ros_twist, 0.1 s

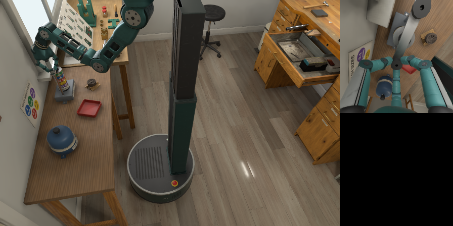R 557 -166 227, 0 -2 -100, -99 12 0, 21, tips 0 -19 151, 17 10 152, -16 9 152. Base. Camera 83 871 1048, -10 -63 -77, -99 13 2

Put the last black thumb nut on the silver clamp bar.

twist: {linear: {x: 0.000, y: 0.000, z: 0.000}, angular: {x: 0.00, y: 0.00, z: 0.00}}
gripper: {position: 0.000}
thumb: {thumb_x: 0.000, thumb_y: 0.000, thumb_z: 0.000}
index: {index_x: 0.000, index_y: 0.000, index_z: 0.000}
middle: {middle_x: 0.000, middle_y: 0.000, middle_z: 0.000}
cmd_vel: {linear: {x: 0.000, y: 0.000}, angular: {z: 0.00}}
